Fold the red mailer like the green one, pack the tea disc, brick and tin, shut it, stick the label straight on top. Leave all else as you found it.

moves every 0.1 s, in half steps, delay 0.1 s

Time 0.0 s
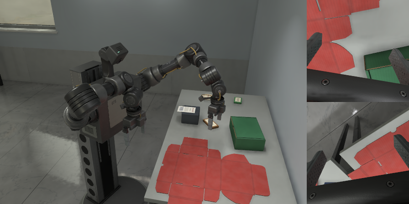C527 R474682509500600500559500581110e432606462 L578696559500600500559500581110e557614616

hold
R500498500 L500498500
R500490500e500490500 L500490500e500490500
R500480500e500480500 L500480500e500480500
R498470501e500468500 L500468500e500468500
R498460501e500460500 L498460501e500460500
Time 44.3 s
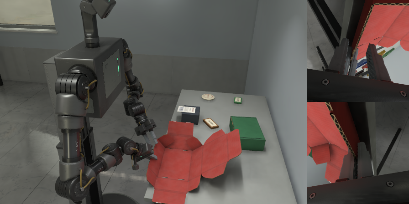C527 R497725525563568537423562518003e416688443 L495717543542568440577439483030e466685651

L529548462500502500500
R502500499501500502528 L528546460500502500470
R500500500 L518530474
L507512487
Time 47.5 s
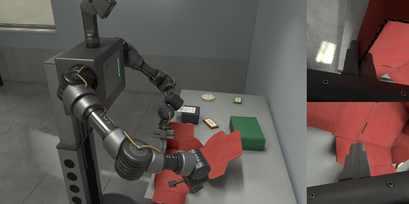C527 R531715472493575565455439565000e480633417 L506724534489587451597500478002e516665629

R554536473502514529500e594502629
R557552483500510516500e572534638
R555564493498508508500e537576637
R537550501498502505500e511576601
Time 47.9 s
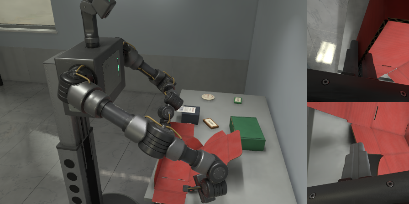C527 R542721466485572568475431568000e498633440 L506724534489587452598499478002e516665629

Re498548551
hold
hold
hold
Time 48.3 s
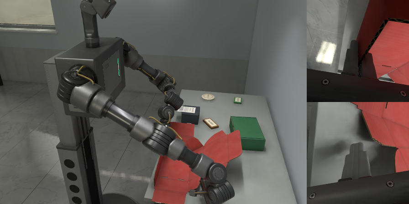C527 R547727467484572567477431568000e499643453 L506724534489587451597499478002e516665630

hold
R496510530
R490516553501500497500
R480508552501496488500
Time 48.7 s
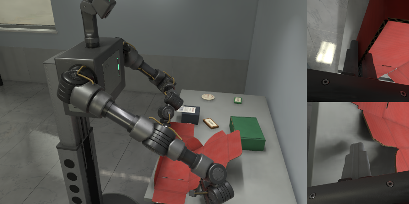C527 R546728468484572567477431569000e499643453 L506724534489587451597499478002e516665630

R470486528499490482500
R463468511501482477500e463470388
R464460508501478472500e441484373
R467462511498472458500e425496373
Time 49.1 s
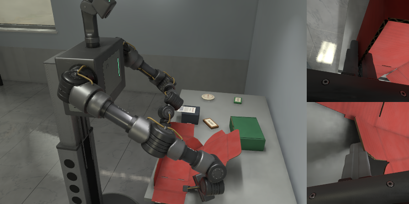C527 R540726476488573567464434566000e494639437 L506724534489587451597500477002e516665630

R472466515494466446500
R474472523494460442500
R475476529491460441500
R481478540482458446500
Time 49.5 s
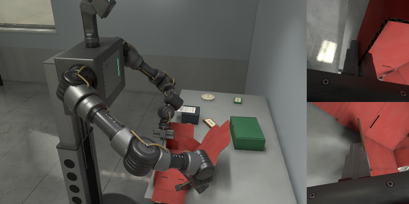C527 R536721478498578563434452558000e483638422 L506724534489586450597500477002e516665630

R484480547473460451500
R493484558465460455500
R503492564460460463500 L501500502
R517502570453464484500
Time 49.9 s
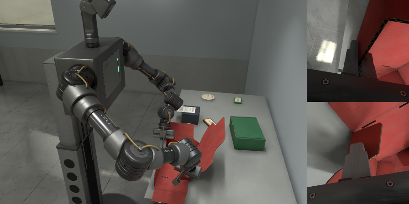C527 R533717486510586550410487541000e479637417 L506724534489586451597500478002e516665630

R531514570446472506500
R548530563452484512500
R547536554465492510500
R502496533479500507500e543474572
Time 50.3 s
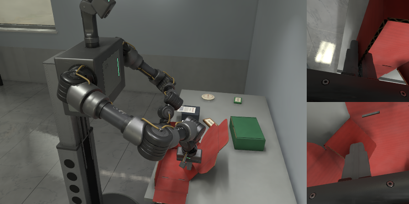C527 R538719499506597522403501523000e498632439 L506724534490587451598499479002e516665630

R450442513488502504500e518452504
R416410495492502502500e505432463
R403414489494500501500e502418458
R390446477495500503500e493434454
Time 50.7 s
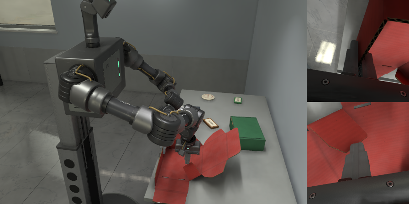C527 R531710503504599511403501522000e503621443 L506724534489587451598500478002e516665630

R379478465e479466443
R370500456
R370506452
R376518455
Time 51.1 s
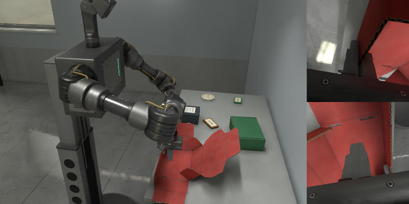C527 R511706498503600509402501522000e500617435 L506724535489587451597500478002e516665630

R392534463
R424570482
R461598491e465580489
R511580483e470552487
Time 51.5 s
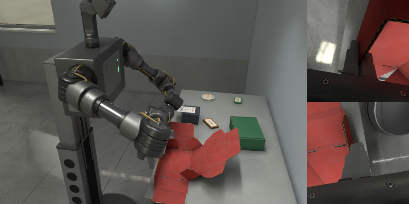C527 R490712492503599510403501522000e493625427 L506724534489587451597499478002e516665630

R554536469e480508479
R582506476e499482489
R588498498
R585498527
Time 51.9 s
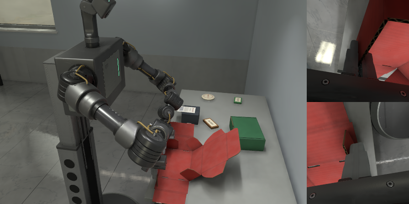C527 R497722487502600510402500522000e489631425 L506724534490587451598499479002e516665630

R572498554
R550498575
R526498586
R493500588
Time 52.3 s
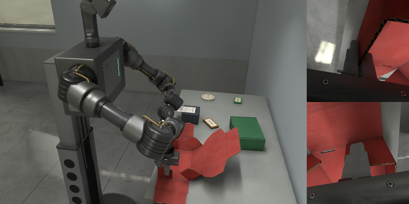C527 R511722496502600510403500522000e496630435 L506724534490587451598499478002e516665630

R475492577
R484456543e523474531
R509420500502498499500e520430494
R512418455505488493500e496420443
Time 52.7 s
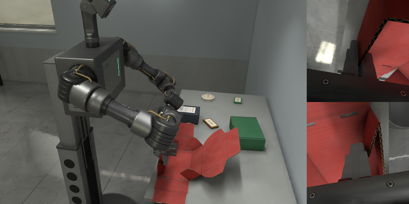C527 R509720510502600509403500522000e502631446 L506724535489587451598500478002e516664630

R499440426509476488500
R479470402513464482500
R469488392515458476500
R463496388515454474500
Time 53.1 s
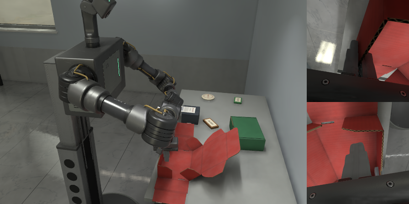C527 R509707498508599515401507509000e497619431 L506724534489587451598500478002e516665630

R464496395516456475500
R477496428511470483500
hold
hold
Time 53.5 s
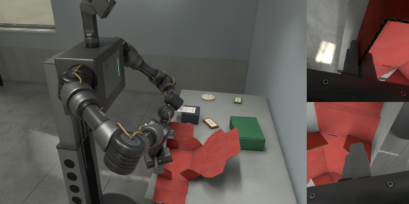C527 R503706479517594528404522484000e471621405 L506724534490587451598499478002e516665630

hold
R501502502
hold
hold
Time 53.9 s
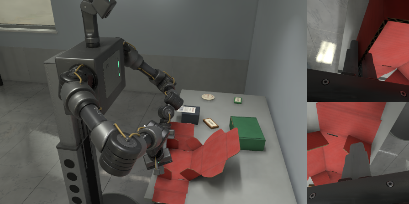C527 R503706479518594528404523483000e470621404 L506724534489587451597500478002e516665630

R481508490491488482500 L497488499499500498500
R459516479479472457500 L498472501498500492500
R447518474474466448500 L498466501497500490500
R454512475478472455500 L497472499498500492500
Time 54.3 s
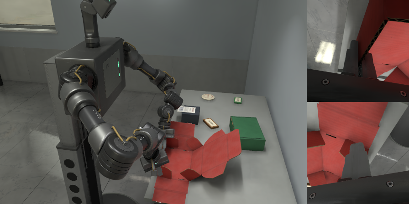C527 R500708477526593525409533473000e465623402 L506722534491587451598497478002e517664630

R465510482481478465500 L499478498497500495500
R472510486484480470500e391542475 L504480498497502495500
R474510489487480471500e373544480 L504482500497502495500
R473508487487480471500 L502482499497500495500
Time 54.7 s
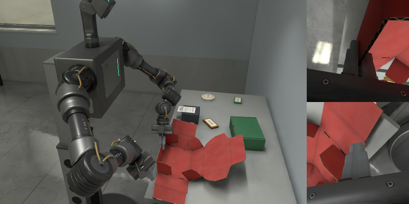C527 R492710473546587519426549454000e446633397 L506717534496586450597492478002e518662630

R471506484486482469500 L499482498498500496500
R473504483486482469500 L501480497498500496500
R474506482486482469500 L504480498497500495500
R485510485485484472500 L506480499497500495500
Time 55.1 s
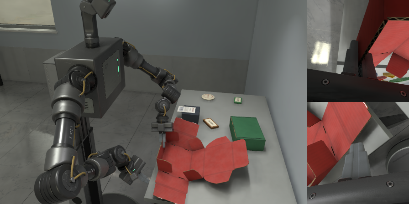C527 R486712470559579518443556440000e422641396 L507714534499586449597488478002e519661630

R512526496490490481500 L509472500497500490500
R536540508 L511468499497500490500
R551550514 L508476498498502492500
R551552515
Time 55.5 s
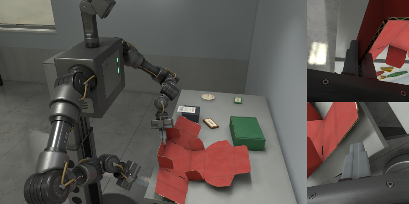C527 R488718469567572517455558433000e417650400 L508708534505585448596482479002e522658629

R551552514
R549540507505498502500 L496504500498500496500
R551498489521492505500 L488520502495500487500
R548460474538488511500 L479534502493500474500
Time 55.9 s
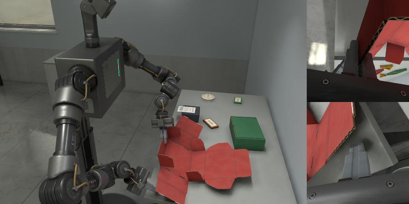C527 R497726472567572518455559433000e423654403 L508707534505585447595480478002e522658629

R540440481550494521500 L474544503490500469500
R528438501554500528500 L471546504492502468500
R521444523547504529500 L477544508494502472500
R517450532538506528500 L483540507495500473500
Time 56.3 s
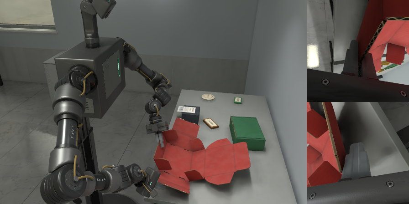C527 R505718469559570541450571450000e429640396 L504715534521580443590462480002e507672637

R518454550530506527500 L488540507496500475500
R518454567526508527500e557496508 L490542507495500473500
R519460585521508527500e574506519 L493538508496500475500
R520470596513508525500 L493532508496500480500
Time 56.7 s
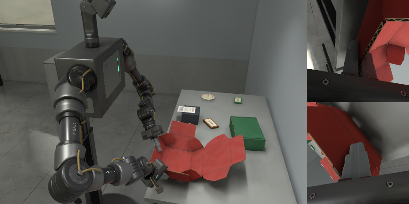C527 R508709477549569554436570469000e436637396 L502722534533573440583447481002e481683645

R523484597504504520500 L497520506498500488500
R524496596496500518500 L498510501499500494500
R525510593492498518500 L500504500
R526526590489496517500
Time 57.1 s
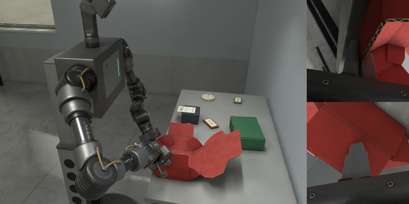C527 R512705495540573556425561474000e454641403 L501726536541568439577438483002e471687646

R514522551492498511500
R493500483496500500500
R474478423500504491500e431468439
R464470395502504487500e399456422
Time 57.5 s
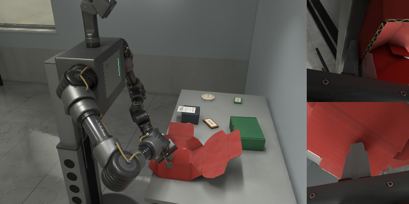C527 R515707503535578552422555470000e462642408 L501727536541568440577438483002e471687645

R463470402504504491500e402454432 L499498494500500509500
R471474425504506498500 L504496495502500521500
R478478446504506503500 L510494497505500531500
R482480453506506506500 L511494499507502535500e618454487
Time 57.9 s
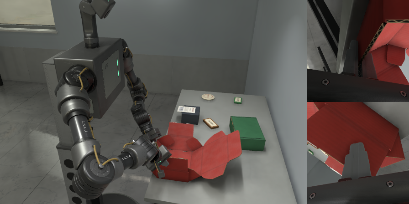C527 R508702487540575552424559474000e449636399 L501726535537571440580443482002e475686645

R480480450507508510500 L511496499508502536500e624450469
R475476445510510515500 L511496499509502538500
R471474445512512518500 L512496501510500540500
R492480468503494519540 L514496501513500545500
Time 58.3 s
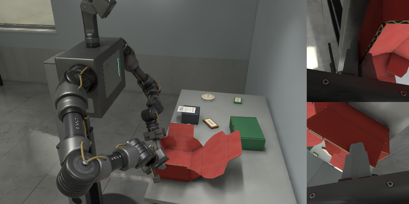C527 R504698477538575553419555481000e439629394 L503725534520580443591463480002e496678641

R526496502485460519540 L518498499514500556500
R559506530470434521540 L517498498512500552500
R573508538464422522540 L513500500
R574506540461420521533e711464614 L505500502502500512500
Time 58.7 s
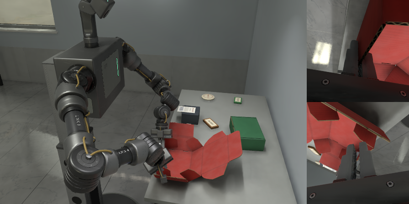C527 R507696475518582554418543462014e451625396 L505724534494587450597495478002e511669630

R569502540461418521500e705438640
R566504539460420519500e696414670
R572508536462420518500e673400700
R578518540467432515500e639416716
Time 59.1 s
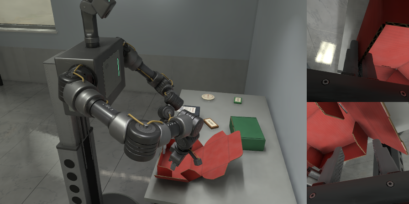C527 R520698482482593532446518418047e490615421 L506724534490587452598499478002e513668629

R577532550476454511500e596460703
R558534548487476505500
R530524530
R509510509499498498500
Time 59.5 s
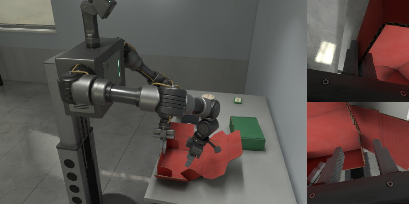C527 R534703491467594508477500403047e510606457 L506725535489587451598500478002e513669629

hold
hold
R498502501
R495518503
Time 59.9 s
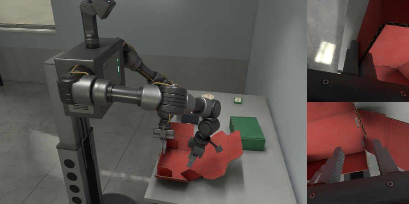C527 R535704492467594508477500403047e511607460 L506724534490587452598499478002e513669629

R488536504
R481556503
R477566503
R475570504
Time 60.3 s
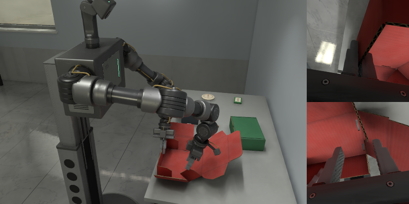C527 R533710493467594508477500403047e511611460 L506724534490587452598499478002e513669629

R480560504500500500460
R487538505500500500460
R495516503500500500460
R500502500500500500461
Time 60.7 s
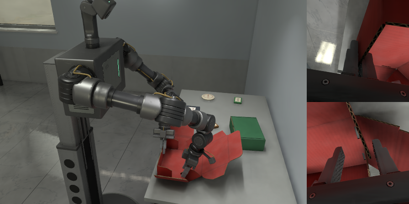C527 R529721493467594508477500403039e510619461 L506724534489587452598499478002e513669629

hold
hold
R500500504499500498500
R496504509490508490500
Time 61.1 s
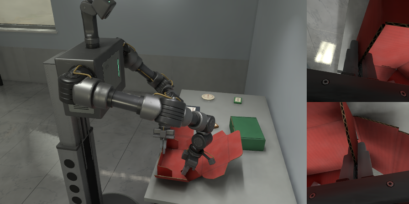C527 R529722493467594507478500403003e510619461 L506724534490587452598500478002e513669629

R492506515480516479500
R490510519475520470500
R489512517478520467500
R489514513482514462500
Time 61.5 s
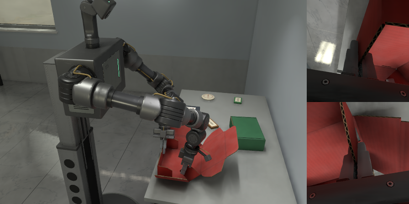C527 R528723495481598496467490406002e510619460 L506724534489587451598500478002e513669629

R486516508487506459500
R485518506490502456500
R487518505491500455500
R488520504490500456500e499522519
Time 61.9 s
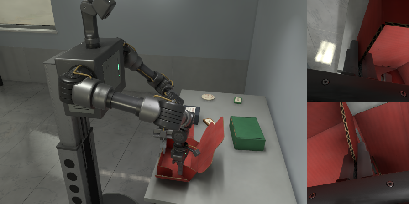C527 R526726497506599488460491409002e509621458 L506724534489587451598500478002e513669629

R489520506491500457500
R491520505490500456500
R493520504491500457500 L499500498500502500528
R495514503494500472500
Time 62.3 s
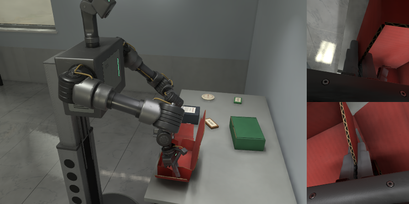C527 R524729497535592481458497409002e508627463 L506724534489587451598500478002e512668629

hold
R500506500499500494500
L501496502
L503468510
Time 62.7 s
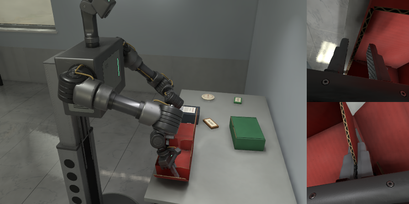C527 R524730498544587479458499409002e508630467 L506724534489587451597500477030e513668629

L505438518
L511428528506508494500e558434503
L514438535516520487500e580404489
L526448548529536478500e598372463
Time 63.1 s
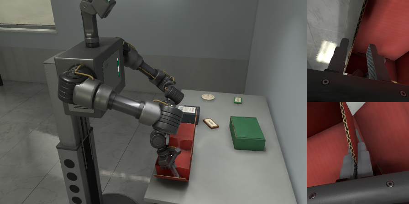C527 R524730498544587479458499409002e508630467 L507714538489588454597498475030e522657630

L534452559538548470500e599348440
L544456569544558463500e590330427
L549462574544560460481e571328425
L551468577533560460500e544350456
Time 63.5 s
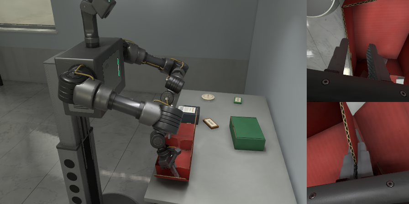C527 R524730498544587479458499409002e508630467 L514705549498597478582489444030e539628618

L547474579518558461500e523392508
L546482582495556466500e492458600
L543490584479556470500e460508683
L539494581471552475500e421538729
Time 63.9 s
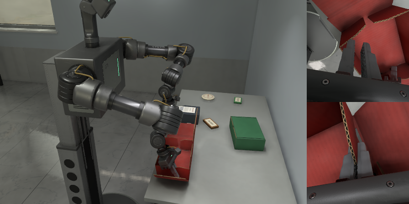C527 R524730498544587479458499409002e508630467 L522700562514598485555479419011e541615623

L536494576469548476500e389538728
L535496570466546475500e360532712
L537500569464544472500
L540502569462540468500
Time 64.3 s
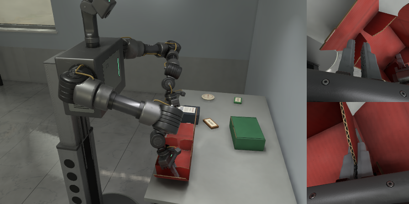C527 R524730498544587479458499409002e508630467 L529700577520589460522456413011e523621665

L546516564459530461500
L552534558452516453500
L540534544463504461500
L520520525481500476500
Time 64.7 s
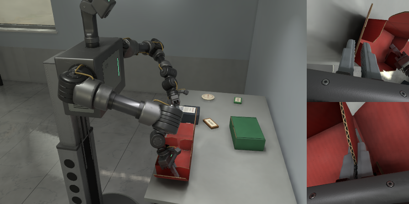C527 R524730498544587479458500409002e508630467 L537703589528569434491433426011e498624687

hold
L503502496497500499500
L501502497
hold
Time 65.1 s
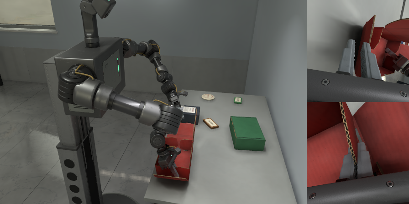C527 R524730498544587479458499409002e508630467 L539705592535560428484428432011e493626689

L502508495
L507534483
L516556466
L524564451
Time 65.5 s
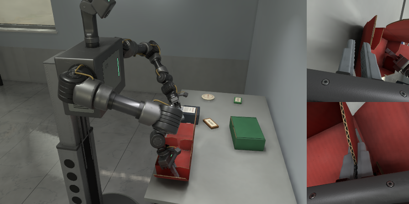C527 R524730498544587479458500409002e508630467 L540707591535560428484428433011e495628687

L525546446500500500506
R501506497 L513512452e530522468
L502480461500500500512
L493466465498500501500
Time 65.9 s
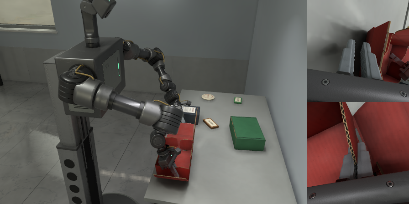C527 R524730498544587479458499409002e508630467 L544716582534560427484428433017e501637679

L491466462498500501506
L491470462498500501500
L491474457496500500506
L490480456
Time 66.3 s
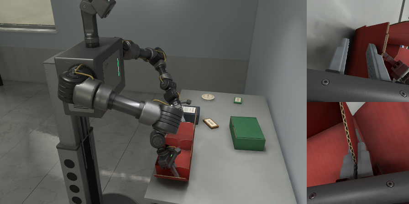C527 R524730498544587479458499409002e508630467 L542710575534559427484427434029e503636678

L490484451498500501504
L490488451
L490494451500500500505
L490498451
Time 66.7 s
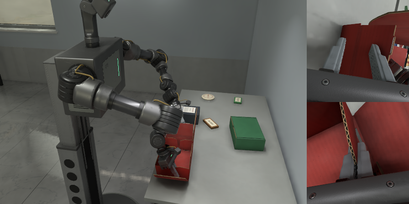C527 R524730498544587479458499409002e508630467 L540707566534558426485426435039e506639674

L488502452500500500504
L488508452e520522466
L490514456500500500512e520522465
L492524459504500500500
